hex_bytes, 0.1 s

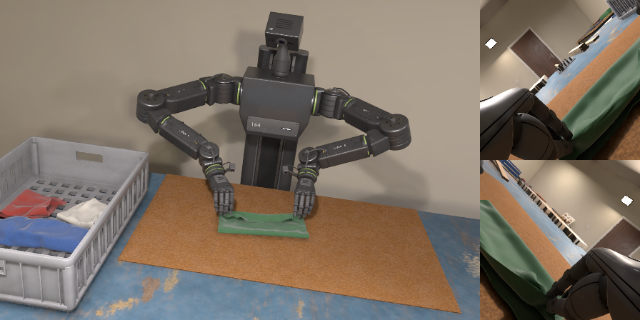R 41 775 1309, 17 91 -39, 36 -42 -83, 0, tips 12 33 105, 19 42 106, 2 40 106, -11 38 102, -23 39 92. L 260 775 1335, -8 90 -42, 18 43 88, 0, tips 11 -33 104, 17 -43 106, 3 -43 106, -11 -38 103, -23 -40 92. Base. Camera 807, 4 41 91, 99 -10 0

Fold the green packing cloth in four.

8017F78137937F481DFFF8008008008008008008008008008008008008008008008107F880E84E80B7F2FFF800800800800800800800800800800800800800800800800800800
